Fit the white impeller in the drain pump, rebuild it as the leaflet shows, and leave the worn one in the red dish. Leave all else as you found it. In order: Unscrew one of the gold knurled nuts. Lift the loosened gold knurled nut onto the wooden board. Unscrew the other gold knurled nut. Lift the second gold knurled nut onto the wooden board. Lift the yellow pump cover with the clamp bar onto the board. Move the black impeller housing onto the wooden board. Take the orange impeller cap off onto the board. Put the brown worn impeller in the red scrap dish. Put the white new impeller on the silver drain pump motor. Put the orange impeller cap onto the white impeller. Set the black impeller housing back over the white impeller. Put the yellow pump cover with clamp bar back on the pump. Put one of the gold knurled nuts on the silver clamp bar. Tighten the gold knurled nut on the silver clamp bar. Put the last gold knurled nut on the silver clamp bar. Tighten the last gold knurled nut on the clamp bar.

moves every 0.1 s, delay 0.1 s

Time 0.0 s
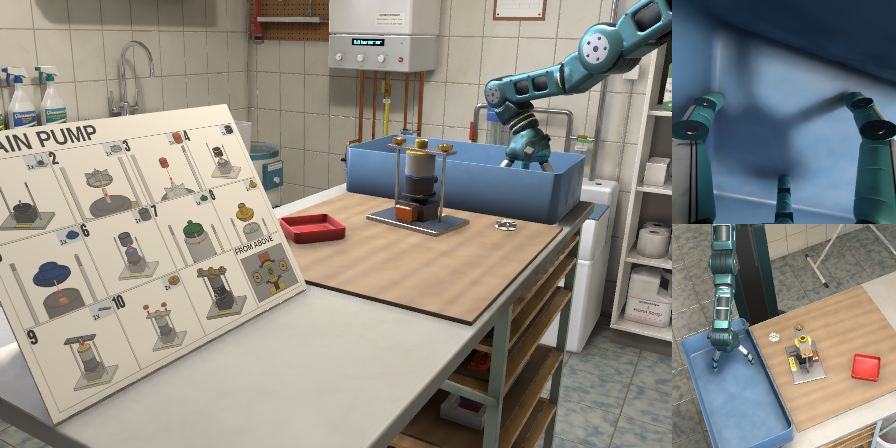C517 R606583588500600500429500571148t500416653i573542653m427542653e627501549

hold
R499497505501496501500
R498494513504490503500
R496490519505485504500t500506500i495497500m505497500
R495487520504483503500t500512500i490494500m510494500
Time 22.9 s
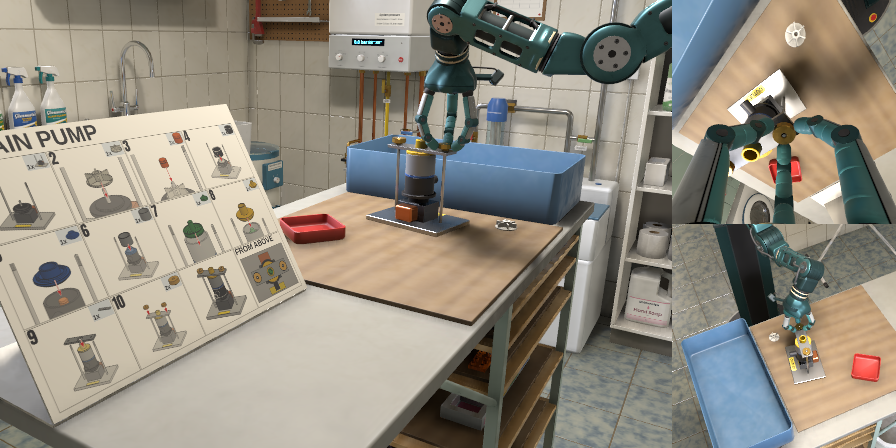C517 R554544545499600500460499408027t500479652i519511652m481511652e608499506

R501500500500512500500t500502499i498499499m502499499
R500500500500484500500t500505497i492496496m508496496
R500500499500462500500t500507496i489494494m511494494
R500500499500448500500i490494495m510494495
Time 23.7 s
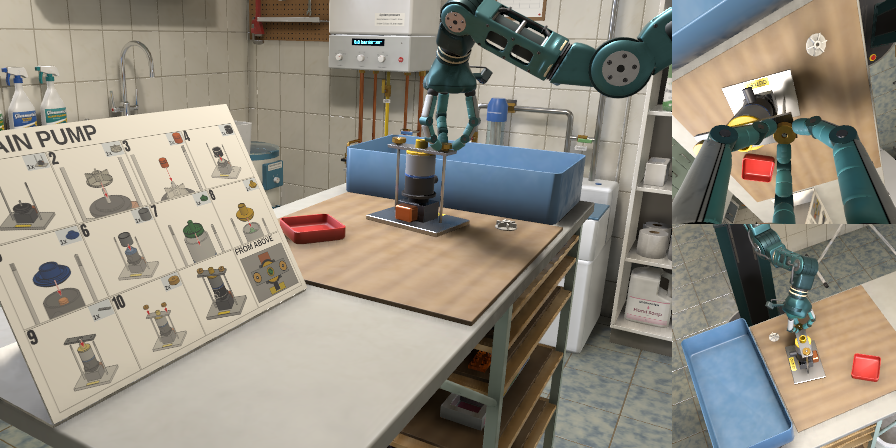C517 R554544545500600499516499401023t500481652i517510652m482510652e615508505

R501499500500448501500t500507497i490495496m511494495
R501499500500465501500t500502499i497498499m503498499
R501499500500487501500t500499500i501500500m499500500
R501500500499515501500t500499500i501501500m499501500
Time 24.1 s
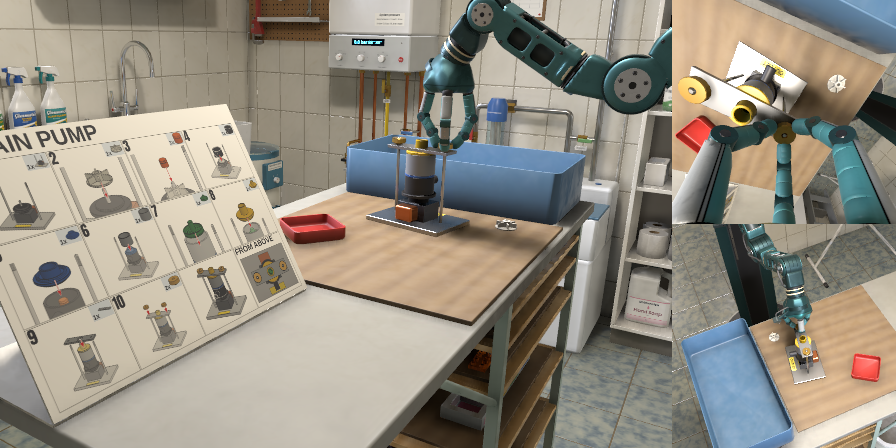C517 R553544545501600500576500435023t500481652i518510652m482510652e621513507

R501500499499538500500t500498500i502501500m498501500
R500500499500552500500t500498500i502501500
R499500500501557500500t500498500m498501500
R499500500500558500500
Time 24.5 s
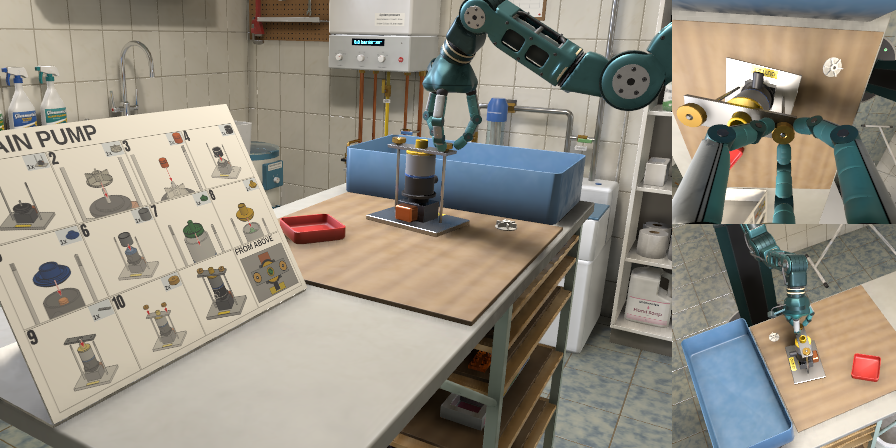C517 R554544545500600499542499409028t500478652i519511652m480512653e618511506

R499499500500559500500t500502500i498499500m503498500
R500499500500557499500t500505500i496498500m505497500
R500500500500552499500
R500499500501535499500t500502500i496498500m502499500
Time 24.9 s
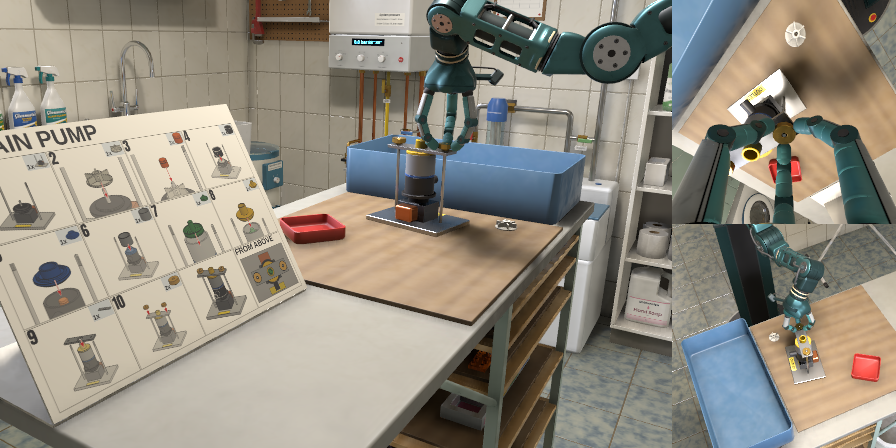C517 R554544545499600499461499408026t500479652i519511652m481511653e608499506

R500499500501513500500t500503499i497498499m504498498
R500500500500484500500t500507497i491495496m510494495
R500500500499461500500t500510495i488493493m513492493
R500500500499448500500
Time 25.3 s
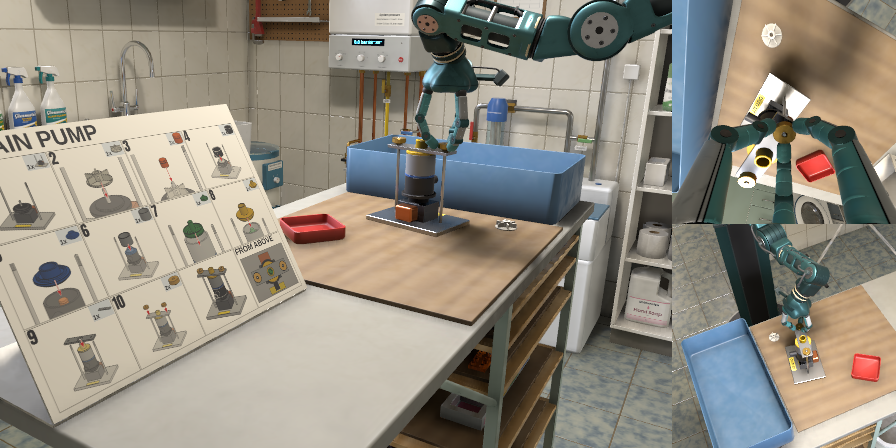C517 R554544545500600500442500419023t500481653i518510653m482510653e605494507

R500500500500443500500i488493494
R501499500500441501500t500510495i487492493m513492493
R501499500500441501500
R501500500500443501500
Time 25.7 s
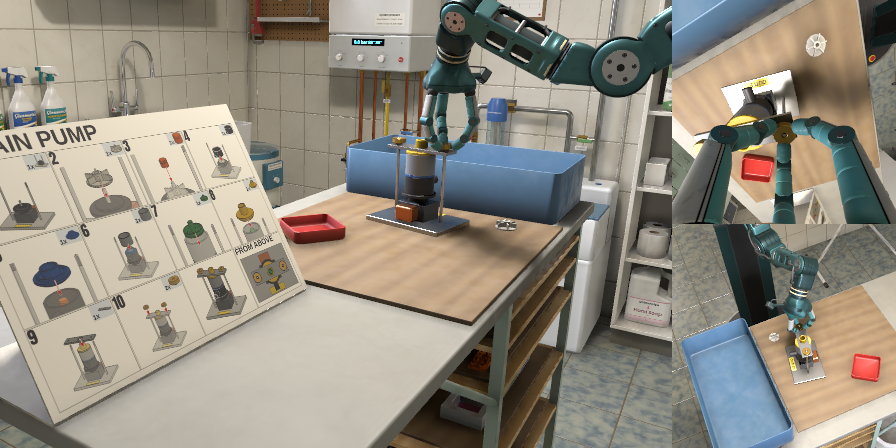C517 R554544545500600499517499401022t500481652i517510652m483510652e614508505

R501499500501448501500t500508497i490494495m510494495
R501499500501465501500t500503499i497498499m503498499
R501499500500484500500t500499500i501500500m499500500
Rt500499500i501501500m499501500
